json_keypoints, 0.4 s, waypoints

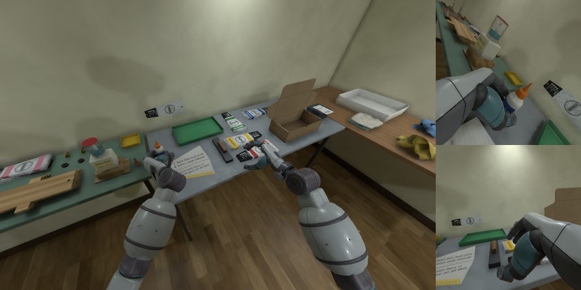R 664 -203 105, 45 62 -65, 88 -20 43, 74, tips 21 10 154, 30 105 155, 6 105 155. L 786 237 53, 93 -6 -36, -6 -100 1, 36, tips 22 -29 153, 30 -84 154, 6 -86 155. Camera 222 -9 623, 72 -8 -69, -11 -99 0
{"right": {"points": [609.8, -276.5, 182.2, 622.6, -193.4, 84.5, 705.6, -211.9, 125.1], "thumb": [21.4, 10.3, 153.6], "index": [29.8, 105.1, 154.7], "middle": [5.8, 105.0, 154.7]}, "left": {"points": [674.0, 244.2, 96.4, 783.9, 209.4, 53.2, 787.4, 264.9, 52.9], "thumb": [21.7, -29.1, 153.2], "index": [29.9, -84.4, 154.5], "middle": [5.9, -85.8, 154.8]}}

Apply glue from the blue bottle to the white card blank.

{"right": {"points": [609.8, -276.6, 182.3, 622.5, -193.5, 84.6, 705.6, -211.9, 125.2], "thumb": [21.4, 9.8, 153.8], "index": [29.7, 105.8, 154.7]}, "left": {"points": [656.9, 242.8, 177.6, 762.1, 218.1, 121.6, 767.7, 257.5, 129.5], "thumb": [22.5, -40.6, 151.0], "index": [29.8, -77.8, 153.2], "middle": [6.0, -81.3, 153.5]}}
